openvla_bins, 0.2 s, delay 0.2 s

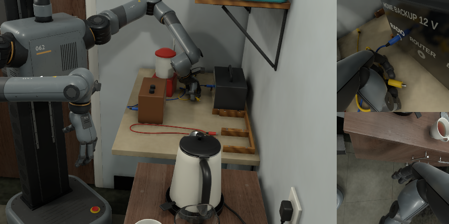R -287 103 1236, -55 57 61, 58 79 -22, 96, tips 17 -13 122, 29 106 124, 6 107 124, -18 107 121. L 124 -54 1789, 17 94 28, -24 32 -92, 9, tips 17 -28 108, 25 -64 109, 6 -44 75, -13 -40 67. Base. Camera 798, 5 -88 -48

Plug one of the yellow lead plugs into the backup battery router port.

128 128 128 128 128 128 255 128 128 128 128 128 128 128 128 128 128 128 128 128 128 128 128 128 128 29 128 128 128 128 128 128 128 128 128 128 128 128 128 128 128
